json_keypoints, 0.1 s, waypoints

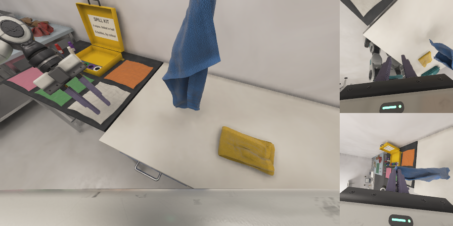R 479 -84 1377, 64 56 -53, -28 -48 -83, 5. L 420 246 1004, -21 -51 -84, 62 -73 29, 36. Base. Head 0 54. Camera 143 0 1351, 58 0 -81, 0 -100 0
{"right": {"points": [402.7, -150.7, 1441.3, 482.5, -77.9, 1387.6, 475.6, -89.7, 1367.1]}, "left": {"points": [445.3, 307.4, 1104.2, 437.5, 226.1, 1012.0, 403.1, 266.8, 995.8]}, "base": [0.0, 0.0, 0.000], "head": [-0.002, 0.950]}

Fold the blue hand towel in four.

{"right": {"points": [402.4, -151.3, 1441.5, 481.6, -79.4, 1386.2, 476.0, -88.9, 1369.5]}, "left": {"points": [438.9, 295.0, 1097.0, 446.5, 211.2, 1007.0, 400.2, 239.4, 994.1]}, "base": [0.1, -0.1, 0.000], "head": [0.001, 0.950]}
